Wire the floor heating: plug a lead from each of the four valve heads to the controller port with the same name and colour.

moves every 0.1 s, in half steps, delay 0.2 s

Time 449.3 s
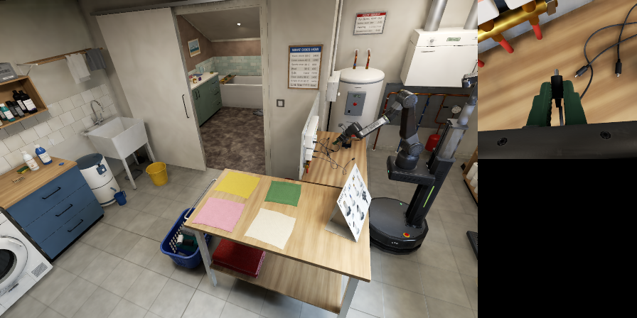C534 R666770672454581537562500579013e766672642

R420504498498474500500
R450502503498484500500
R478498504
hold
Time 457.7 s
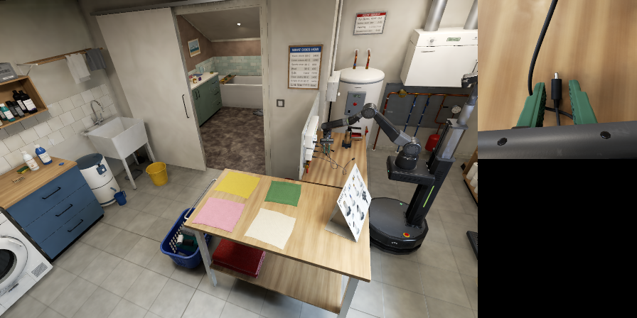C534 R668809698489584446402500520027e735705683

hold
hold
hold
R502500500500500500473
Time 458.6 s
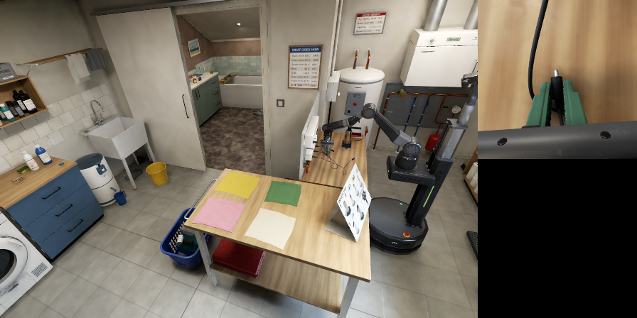C534 R668812698486584447403500525013e735705683

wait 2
R505484505500502500500
R506468513500508500500
R510442525500526500500
R511420531500544500500
R515410526500558500500
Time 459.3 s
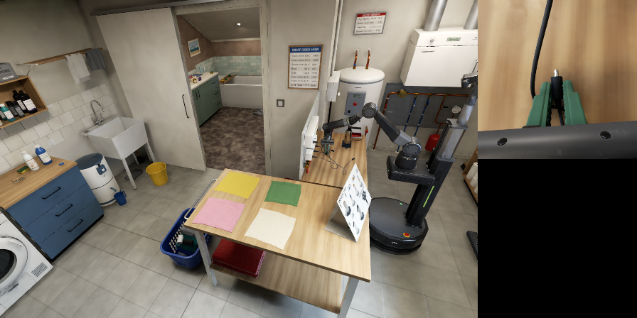C534 R669809699485584447404500528013e737704683

R515414514500566500500
R514420500500568500500
R510426486502568500500
R503434471502568500500
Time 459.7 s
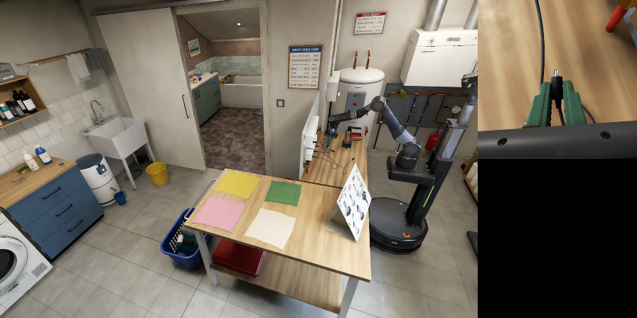C534 R671792705466584457423500563013e750689680

R499444460500568500500
R491458457500564500500
R483468458500558500500
R473478462500552500500
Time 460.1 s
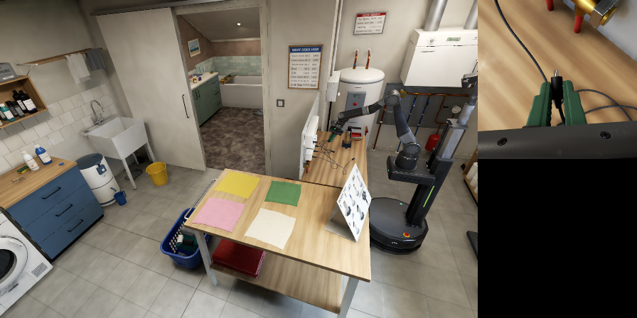C534 R672777698448584483469500595013e766674663

R468484467500546500500
R461488474500542502500
R454492482500540502500
R448496491500540502500
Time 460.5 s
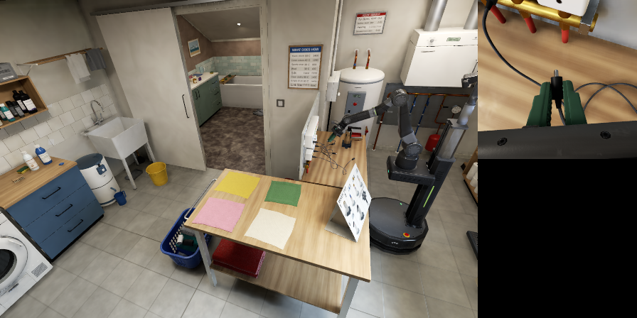C534 R666773692446584501502500600013e767672656

R445498497500536502500
R453498500500528500500
R468498503500518500500
R484498503500510502500
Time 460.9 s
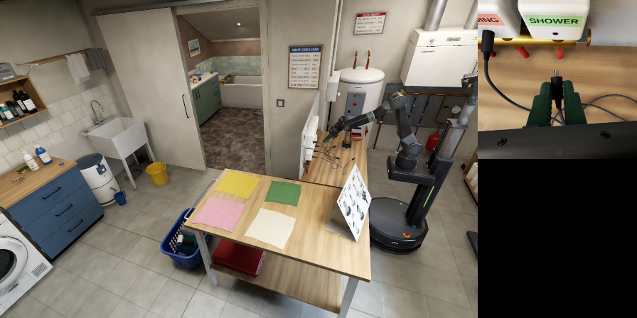C534 R655772689448584517530500596013e760675652

hold
hold
hold
hold
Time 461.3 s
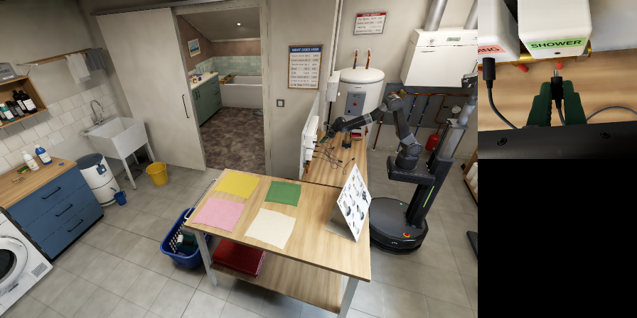C534 R650772690449584521538500592013e756678651

hold
R502498502
hold
R504498501
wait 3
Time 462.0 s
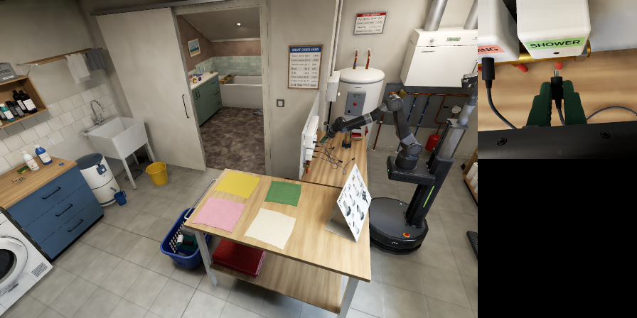C534 R651772690449584521538500592013e756678651

R491498506
R480496512
R476498512
R477496510
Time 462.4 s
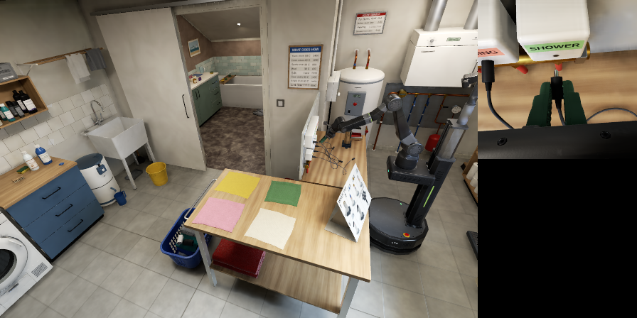C534 R649772691449584521538500592013e756678651

R481496509
R481498507
R477498510
R475498510
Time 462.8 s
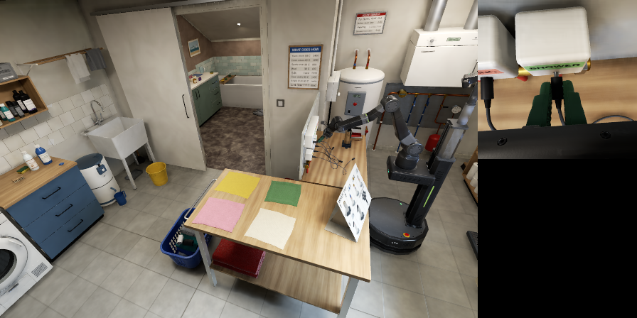C534 R645772693450584521538500592013e751681653

R477498508501500504500
R483498507
hold
hold
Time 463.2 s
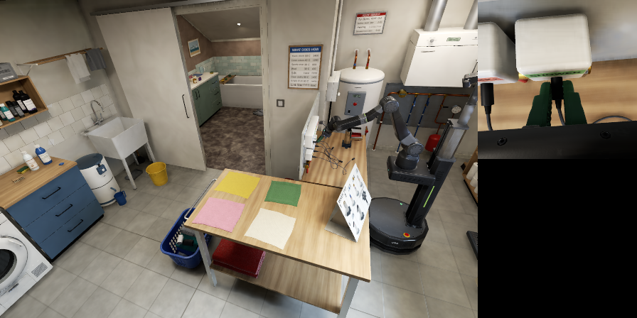C534 R644771693451585520538500592013e750682653

R492498503
R502498500501500506514
R504498499
hold
R502498500
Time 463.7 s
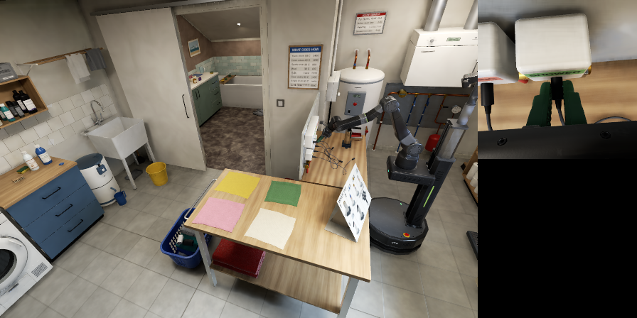C534 R644772693450584520538500592013e751681653

hold
hold
hold
hold
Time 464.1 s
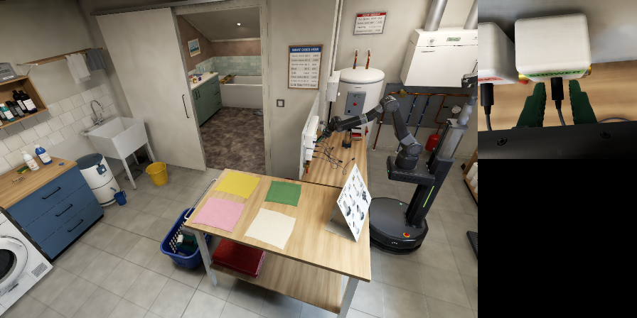C534 R644772693449584521538500592027e751681653

hold
R511486496500496500500
R521472490500490500500
R534460486500476500500
R542462483500460500500
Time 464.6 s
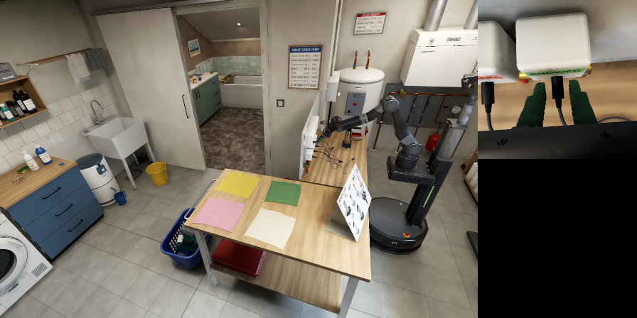C534 R645770692449584520536500593027e754679652

R550470481500450500500
R554482483500444500500
R556496482500438498500
R556504482500434498500
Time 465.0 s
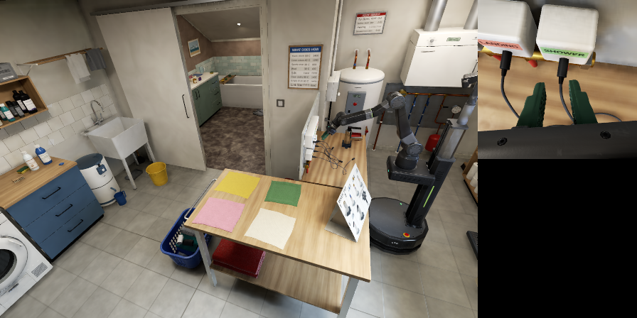C534 R654763689445584504507500600027e764673654

R558512482500430498500
R560516482500426498500
R558522482500424498500
R556528482500424500500
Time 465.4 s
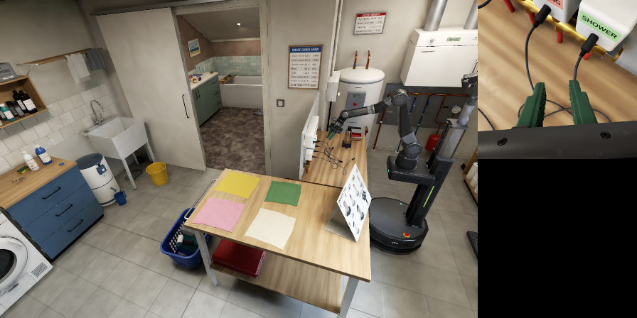C534 R664764685449584481465500594027e768672657

R550536481500424500500
R543542478500424498500
R537548479500424498500
R533552480502424498500
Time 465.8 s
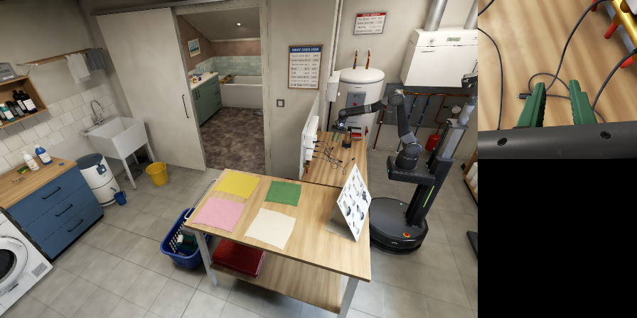C534 R677771681470584455417499555027e762676664

R527558481502424500500
R523562482500424500500
R522566486500430500500
R519564491500438500500
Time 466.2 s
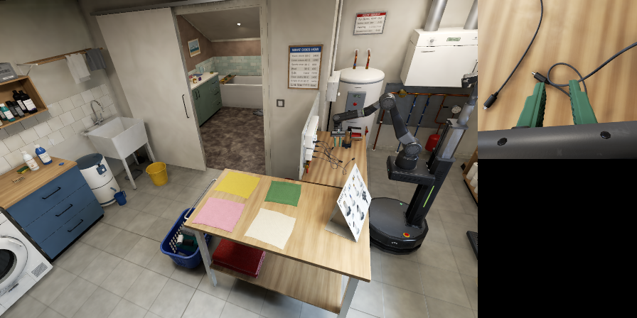C534 R682781677495585447400500509027e753682667

R513554494502454500500
R508538497502472500500
R506518499500486500500
hold
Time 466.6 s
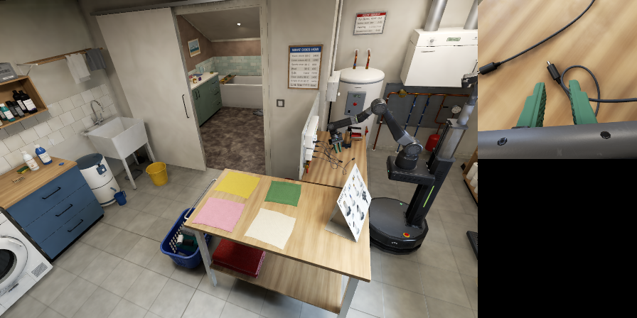C534 R685795675519585450407500464027e741691667

hold
hold
R508508488502500502504
R517516479502498502500
R523522470502496502500
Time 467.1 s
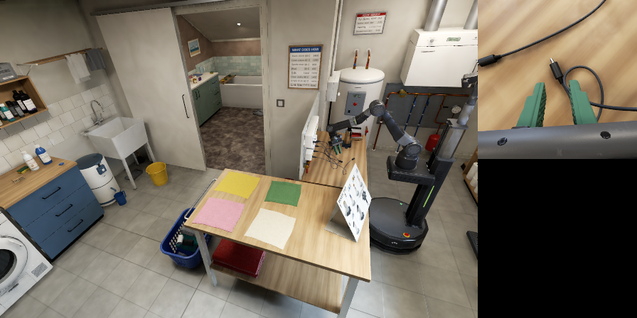C534 R686797675522585452409500458027e740693666

R525528467504496501500
R524534465
R522536466502498502500
R518532475
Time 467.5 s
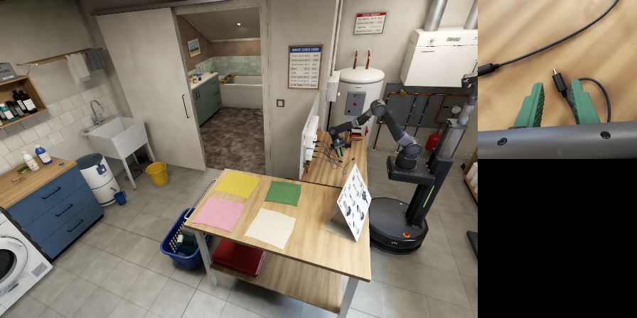C534 R690802669523586454410500456031e740691663

R511526482
R508520488
R507516491
R505510493
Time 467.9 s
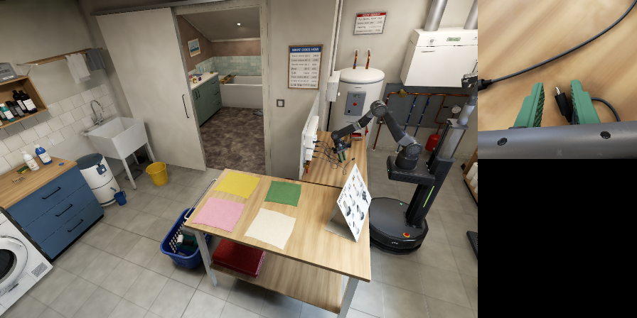C534 R693810663522586455410500455031e739692660

R502506498
R495502507
R489500516
R485498519
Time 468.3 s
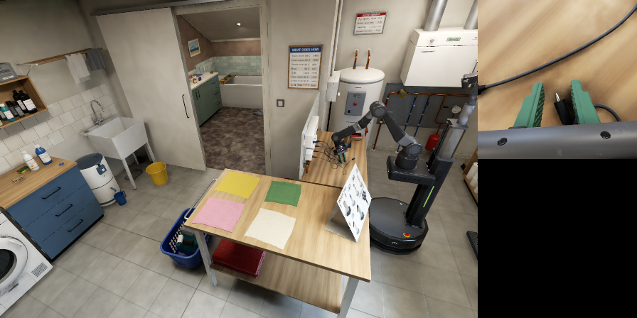C534 R694812662522586455410500456031e738693660

R485498519
R488498514
R492500510
R495500505
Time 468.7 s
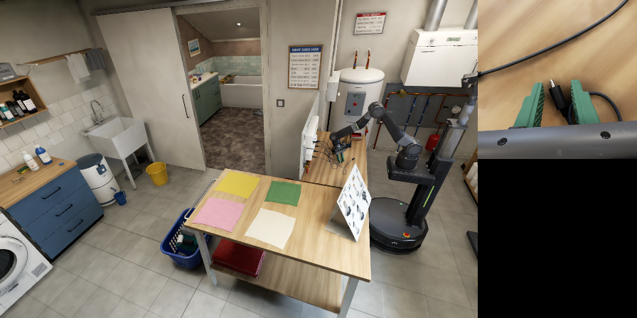C534 R691812666522586455410500456031e736695662

R500498502
hold
R502498500500500502469
hold
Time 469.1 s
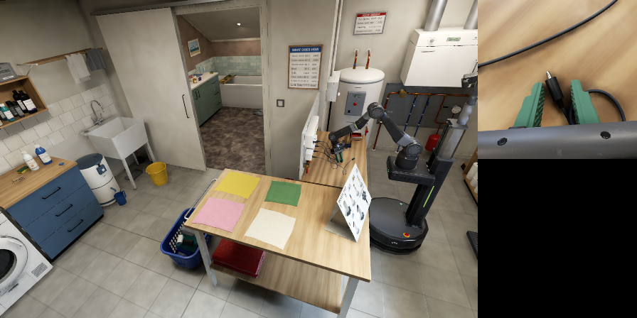C534 R689812667522586455410500456031e736696663

hold
hold
hold
hold
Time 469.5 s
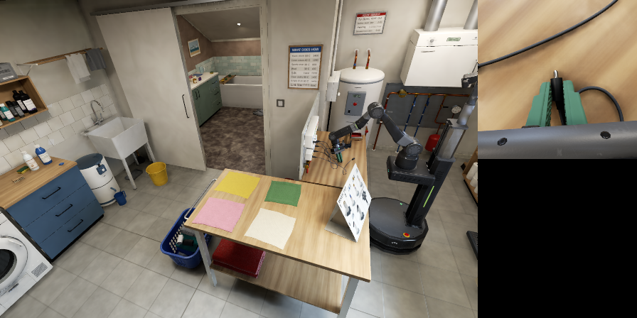C534 R689812667522587455410500456013e736696663

R502484500
R502462500500502500500
R500430502500516500500
R498402502500534500500
R496380501500552500500
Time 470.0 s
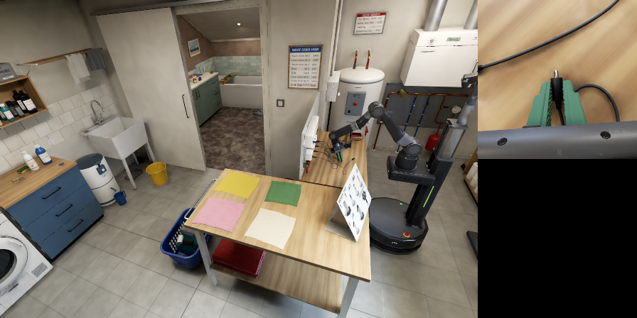C534 R689809667522587455410499456012e738694662

R491374497500564498500
R483378493500568498500
R475388486500570500500
R467400475498574500500
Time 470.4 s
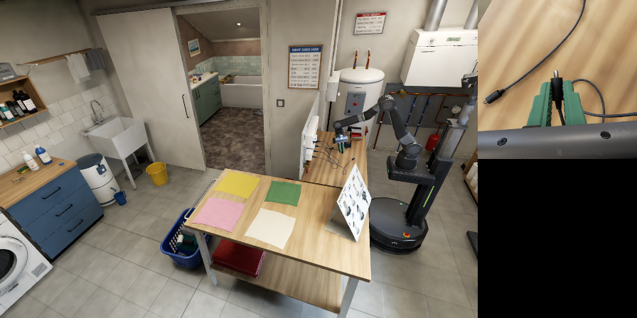C534 R688785667505587451400500490012e753681661

R462408468498574500500
R457416463500572500500
R455420461500572500500
R455424461500572502500
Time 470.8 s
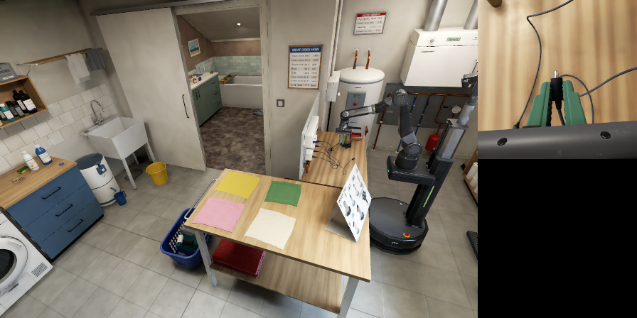C534 R681763663479587455410500543012e770671655

R455428461500570502500
R453436461500566500500
R449442464500564500500
R443450463500564502500
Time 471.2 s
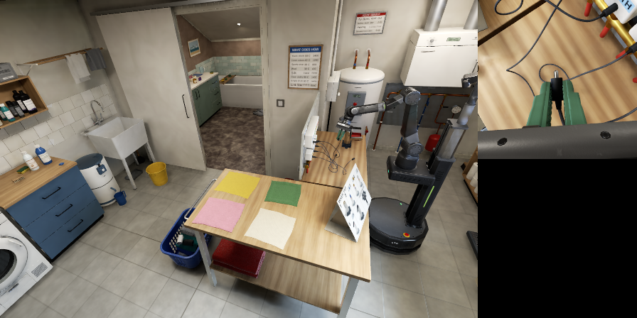C534 R669745653457587474448500586012e781666645

R435458463498562502500
R418468461498564500500
R404476464500566500500
R396484475500560502500
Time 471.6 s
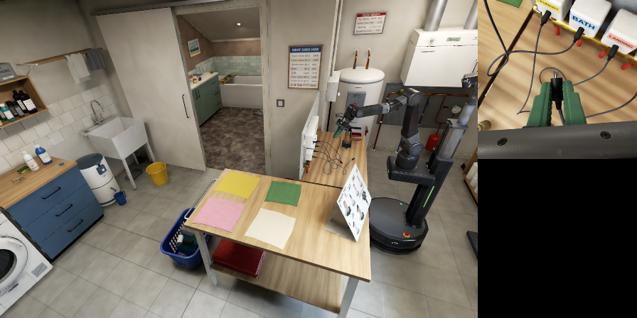C534 R658736646451587493486500599012e777667641

R401490489500550502500
R425494501500534502500
R454496504500520502500
R483494505
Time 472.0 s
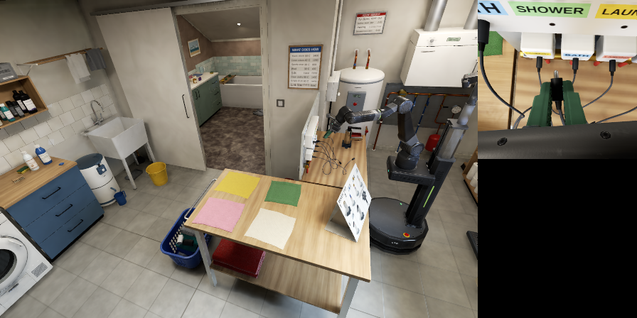C534 R634732641453587516533500595012e752680632

hold
hold
hold
hold
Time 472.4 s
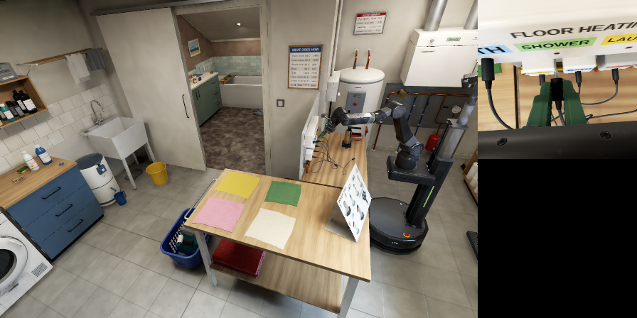C534 R630732641454586519538500593012e750682632

hold
R502498502
hold
R502498502500502500500
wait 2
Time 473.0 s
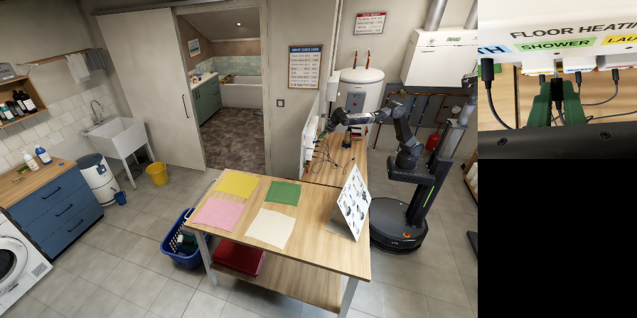C534 R630732641454587519538500593012e749683632

hold
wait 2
R493498505
R484496511
R480498514
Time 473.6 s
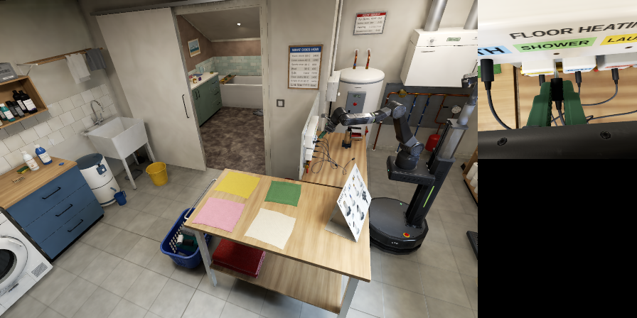C534 R630732641454586520539500592012e749683632

R480498514
R482496511
R483498509
R481498507
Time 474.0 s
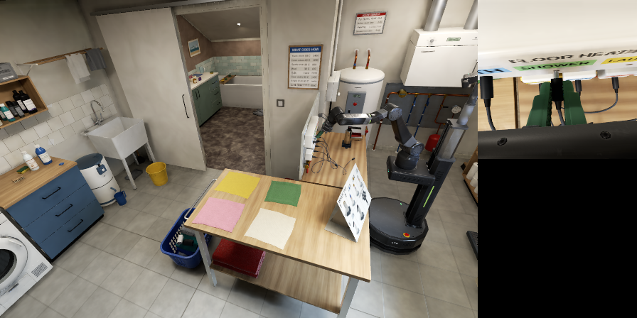C534 R625732644454587520539499592012e745686632

R477498510
hold
hold
hold
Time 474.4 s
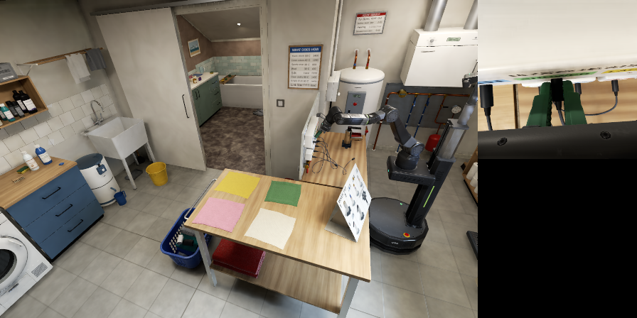C534 R623732645456588519539499592012e740690632

R494498501
R502500500499498506515
R504500499
R502498500500500502500
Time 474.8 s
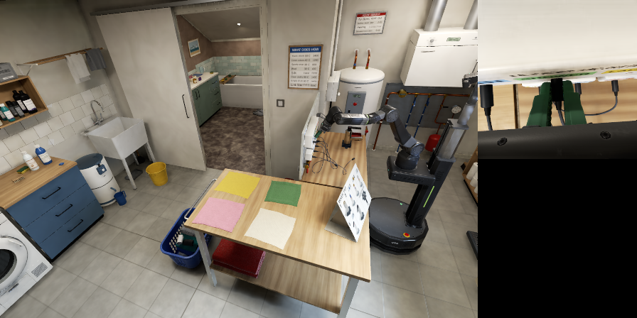C534 R623732645455587519539499592012e741689632

R502498500
hold
hold
hold
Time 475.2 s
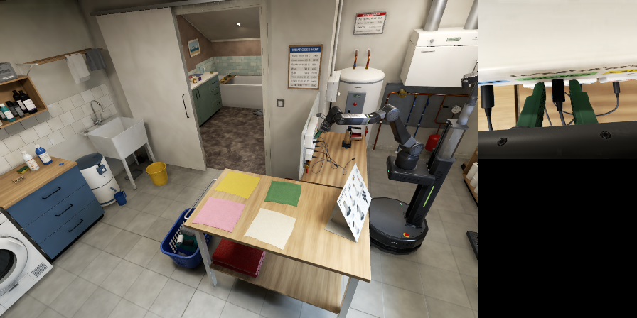C534 R623732645454587519538500592027e742688632

hold
hold
R514488498
R530474495
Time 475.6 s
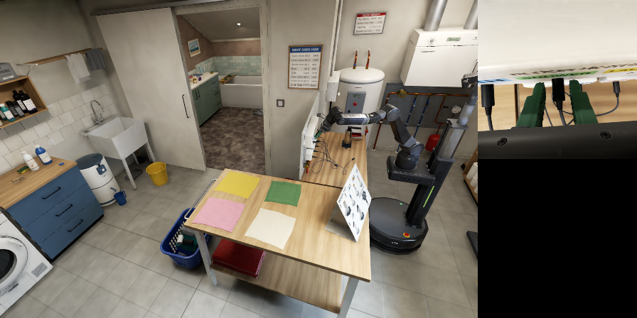C534 R623732644454587519538500592027e742688632

R561458491
R592456490
R617474494500502500500
R630502500500504498500
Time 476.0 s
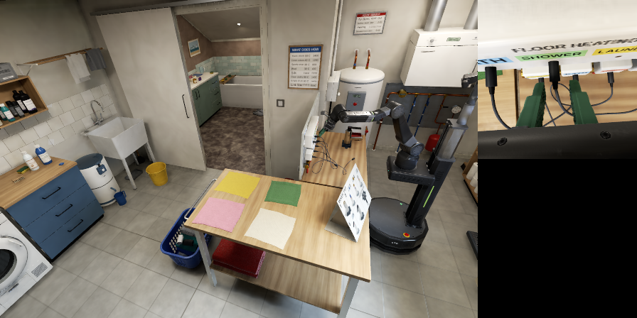C534 R632726643454587519538500592027e749683632

R633526505500508498500
R632542510497512496500
R622562513497516494500
R609580518497520494500
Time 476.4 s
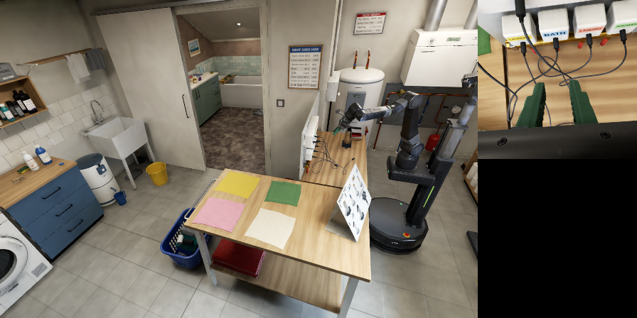C534 R659728643455587521542500591027e774669635

R591598523497522494500
R577610525497522494500
R568616527497520494500
R564618528497518494500
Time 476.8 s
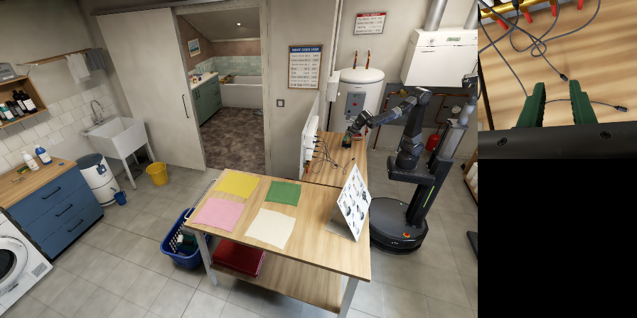C534 R682749647462589525557501582027e790664638

R555614523497516494500
R544604517497514496500
R528576511
R515546507500504500500
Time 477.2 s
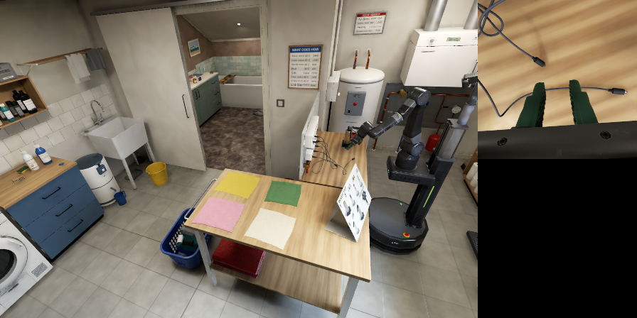C534 R693771652468590528565500576027e787665638

R509520503
hold
hold
R500498502
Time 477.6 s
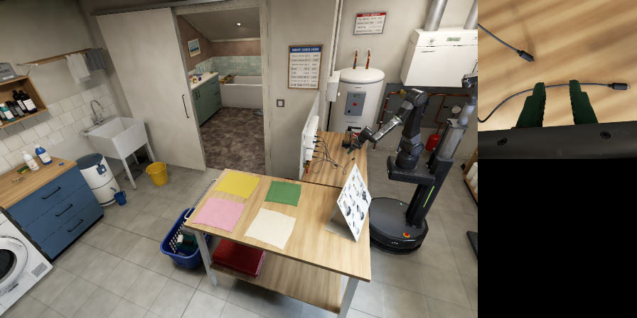C534 R696780653469591529568500574027e782666637

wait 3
R500500502
hold
R500498500
R500498500
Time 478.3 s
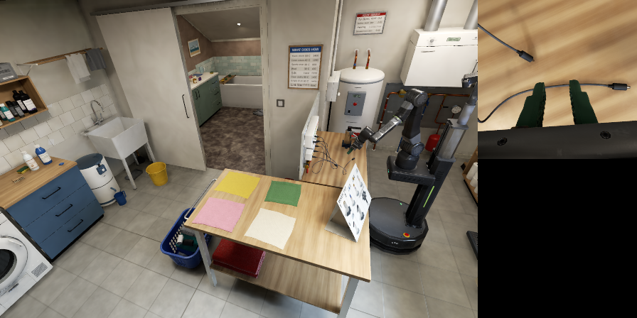C534 R696781653469591529568500574027e782666637

hold
R500500502498506498500
R498500502494514499500
R492502503486530498500
R485502505480548499500
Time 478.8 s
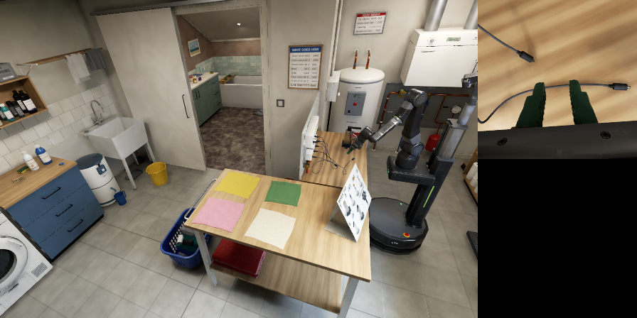C534 R695780653470591528570501572027e781666637

R481504505473560499500
R480506503471566497500
R478508504469568497500
R478510504469568497500
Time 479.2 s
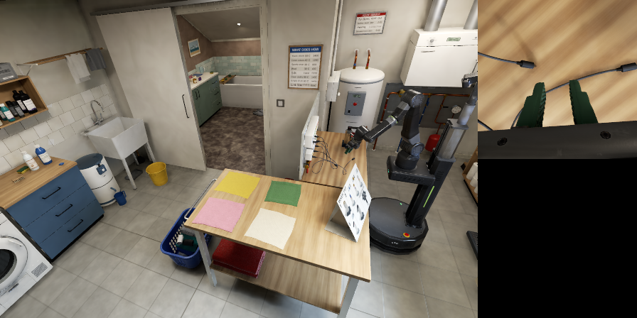C534 R692781654480595522591509541027e774669637

R478512504469568497500
R476516502471568497500
R476520502471568499500
R476524502469568499500
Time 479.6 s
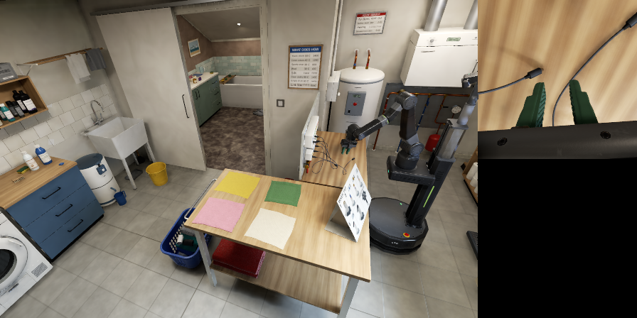C534 R687784654490599507599511488027e766672640

R474526502469568499500
R474530502469568497500
R474532502471568497500
R474532502471566499500
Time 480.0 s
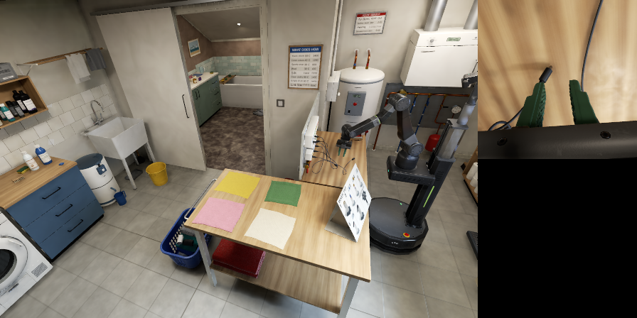C534 R681790655491599490580501440027e758676645

R478526502476554500500
R486518502484536499500
R494508501492520499500
R498504500496508501500
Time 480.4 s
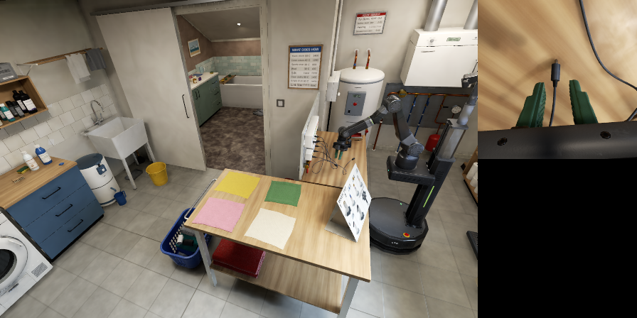C534 R676796655485596477549487414027e753679648

R502500500
hold
hold
hold
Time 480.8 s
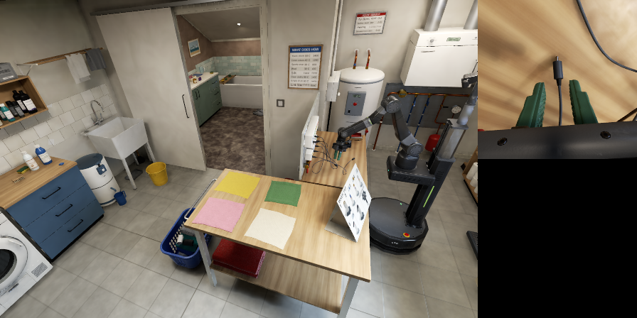C534 R675797655483595474541483410027e752680649

hold
R504498499
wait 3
R499512496
R498526490500502502500
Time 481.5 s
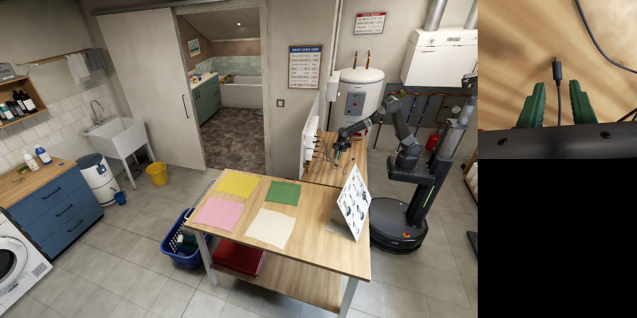C534 R675797655483595474541483411027e752680649

R498536488
R498538488
R496534490
R497528492
